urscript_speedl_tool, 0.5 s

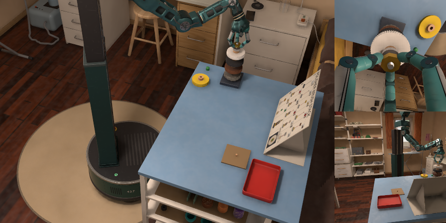R 391 1292 1818, 0 100 0, -82 0 57, 31, tips 0 -24 151, 21 12 152, -20 11 151. Base. Camera 1545, 1 70 71, 100 -1 0

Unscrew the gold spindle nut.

speedl(in_tool([-0.001, 0.000, -0.003, 0.00, -0.01, -0.98]), a=5)
rq_move(228)
set_thumb([0.000, 0.003, -0.002])
set_index([-0.003, -0.002, -0.003])
set_middle([0.004, -0.002, -0.003])
set_base([0.000, 0.000, 0.000])
